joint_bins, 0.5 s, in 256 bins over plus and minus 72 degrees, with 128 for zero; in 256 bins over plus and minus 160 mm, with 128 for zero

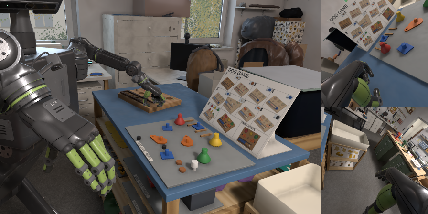R joints 57 72 -17 130 -101 104 -135, 375 -317 258, 0 0 -100, 100 0 0, 96, tips 15 -12 123, 21 106 124, 4 106 125, -13 107 122, -28 104 102. L joints 82 123 -99 120 75 -38 17, 271 537 51, 0 0 -100, -97 -23 0, 19, tips 17 -23 106, 17 -71 107, 6 -43 74, -10 -40 66, -21 -39 60. Torso joints 412. Base. Camera 594 -638 526, -22 91 -36, 97 25 4

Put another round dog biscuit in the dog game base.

127 128 128 128 128 128 128 255 128 128 128 128 128 128 128 128 128 128 128 128 128 128 128 134 99 125 145 89 106 186 51 128 128 128 128 128 128 128 128 128 128 128 128 128 128 128 129 128 128 128
